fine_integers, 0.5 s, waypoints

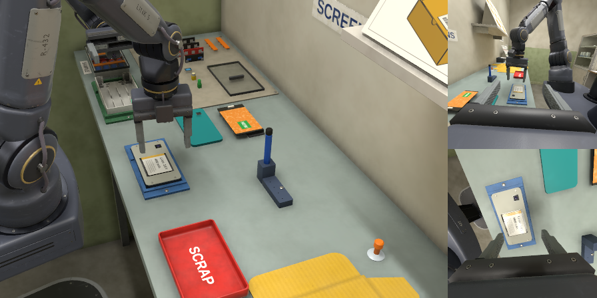R 345 -163 76, 0 0 -100, 93 -36 0, 80. L 371 100 163, -21 -98 0, -98 21 0, 94. Base. Camera -14 -908 640, 46 68 -58, 83 -55 1
34466,-16338,7554,-25868,-17820,-84,8022,37090,10022,16341,10508,-13003,10595,9362,0,0,0

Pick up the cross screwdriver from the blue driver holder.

41815,-22158,15001,-30326,-8144,-92,5927,37105,10028,16336,10516,-13007,10593,9362,-8,-12,1
